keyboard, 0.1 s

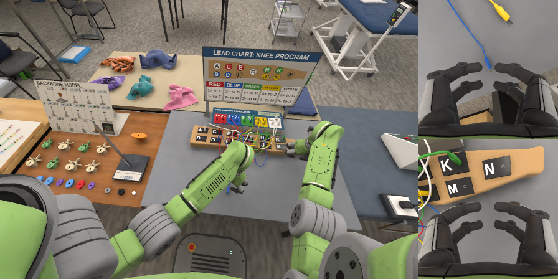R 417 695 402, 8 97 25, 96 0 -29, 19, tips 19 -18 130, 18 17 131, -18 18 131, -18 -18 131. L 92 707 262, 0 100 0, 81 0 -58, 19, tips 19 17 130, 18 -18 130, -18 -18 131, -18 18 130. Base. Camera 1539, 0 82 58, 100 0 0

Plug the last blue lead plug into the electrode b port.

R> f1 w1 L> w1 x1 B -8 -1 0.0
